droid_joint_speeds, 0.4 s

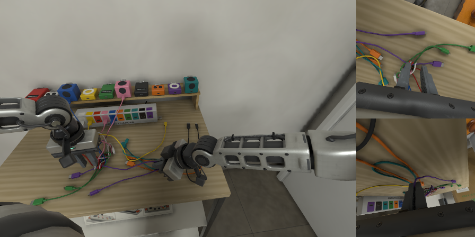R joints 82 -4 -118 84 90 -16 -8, 343 218 44, -5 72 -70, -100 -7 0, 2. L joints 75 104 -100 131 -106 69 -113, 245 404 74, 2 2 -100, -59 81 1, 22. Torso joints 465. Base. Head 25 42. Camera 116 35 505, 67 31 -67, 42 -91 0

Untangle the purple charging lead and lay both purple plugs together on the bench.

[0.00, 0.00, 0.00, 0.00, 0.00, 0.00, 0.01, 1.00, -0.02, 0.01, 0.00, 0.08, -0.12, -0.05, -0.06, 0.80, 0.000, 0.000, 0.000, 0.000, 0.00, 0.00]
